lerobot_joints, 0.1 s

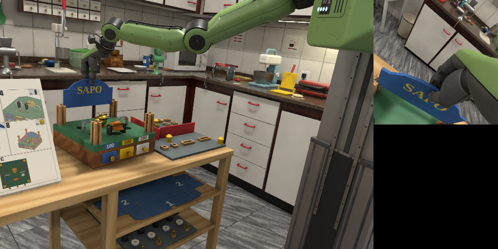R joints 45 36 43 -64 43, 597 -596 1032, 1 -2 -100, 45 -89 2, 0, tips 16 39 124, 24 54 125, 8 54 125, -10 36 63. Torso joints 866. Base. Camera 717 541 1225, -41 -87 -28, -91 39 12
{"j1.pos": 44.9, "j2.pos": 36.2, "j3.pos": 42.6, "j4.pos": -63.7, "j5.pos": 42.7, "grip.pos": 0, "thumb_x.pos": 15.7, "thumb_y.pos": 39.2, "thumb_z.pos": 124.2, "index_x.pos": 23.7, "index_y.pos": 54.4, "index_z.pos": 125.1, "middle_x.pos": 7.8, "middle_y.pos": 54.1, "middle_z.pos": 125.0, "ring_x.pos": -9.9, "ring_y.pos": 35.7, "ring_z.pos": 63.4, "t1.pos": 865.6, "forward.pos": 0.0, "left.pos": 0.0, "turn_left.pos": 0.0}

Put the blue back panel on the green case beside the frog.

{"j1.pos": 44.9, "j2.pos": 36.3, "j3.pos": 42.9, "j4.pos": -64.1, "j5.pos": 42.7, "grip.pos": 0, "thumb_x.pos": 18.1, "thumb_y.pos": 61.7, "thumb_z.pos": 114.5, "index_x.pos": 21.2, "index_y.pos": 43.5, "index_z.pos": 120.6, "middle_x.pos": 5.8, "middle_y.pos": 43.5, "middle_z.pos": 119.4, "ring_x.pos": -9.9, "ring_y.pos": 35.6, "ring_z.pos": 63.5, "t1.pos": 840.4, "forward.pos": 0.1, "left.pos": 0.0, "turn_left.pos": 0.0}
